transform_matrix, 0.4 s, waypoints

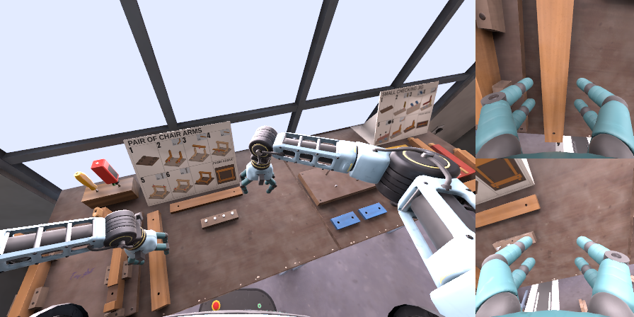R 464 -68 171, 0 0 -100, 2 -100 0, 64, tips 19 -40 131, 19 40 131, -19 41 131, -19 -40 131. L 276 291 56, 0 0 -100, 37 -93 0, 63, tips 19 40 131, 19 -40 131, -19 -40 131, -19 40 131. Base. Head 0 49. Camera 132 2 707, 66 0 -75, 0 -100 0
right matrix: 1.000 0.024 0.001 0.464 0.024 -1.000 0.001 -0.068 0.001 -0.001 -1.000 0.171; gripper: 0.064; thumb: 0.019 -0.040 0.131; index: 0.019 0.040 0.131; middle: -0.019 0.041 0.131; ring: -0.019 -0.040 0.131
left matrix: 0.928 0.374 -0.003 0.276 0.374 -0.928 0.000 0.291 -0.003 -0.001 -1.000 0.056; gripper: 0.063; thumb: 0.019 0.040 0.131; index: 0.019 -0.040 0.131; middle: -0.019 -0.040 0.131; ring: -0.019 0.040 0.131
base: 0.000 0.000 0.000
head: 0.002 0.851

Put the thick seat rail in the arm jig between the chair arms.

left matrix: 0.927 0.375 -0.002 0.276 0.375 -0.927 0.000 0.292 -0.002 -0.001 -1.000 0.054; gripper: 0.064; index: 0.019 -0.041 0.131; middle: -0.019 -0.041 0.131
head: 0.005 0.851
